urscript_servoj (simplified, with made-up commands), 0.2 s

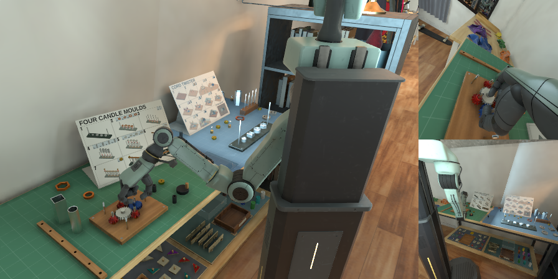R joints -77 21 106 26 -96 -35, 101 567 73, -1 3 -100, -53 85 3, 13, tips 22 33 129, 23 79 130, 8 52 89, -13 48 79. Torso joints 631. Base. Camera -801 357 821, 88 -5 -47, -4 -100 3
servoj([-1.3498, 0.3646, 1.8434, 0.4500, -1.6735, -0.6087])
rq_move(226)
set_thumb([0.022, 0.033, 0.129])
set_index([0.023, 0.079, 0.130])
set_middle([0.008, 0.052, 0.089])
set_ring([-0.013, 0.048, 0.079])
set_torso([0.631])
set_base([0.000, 0.000, 0.0000])

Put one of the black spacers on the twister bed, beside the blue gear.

servoj([-1.2806, 0.3567, 1.9006, 0.4161, -1.7061, -0.5427])
set_thumb([0.022, 0.033, 0.128])
set_ring([-0.013, 0.049, 0.079])
set_base([0.000, 0.000, 0.0002])
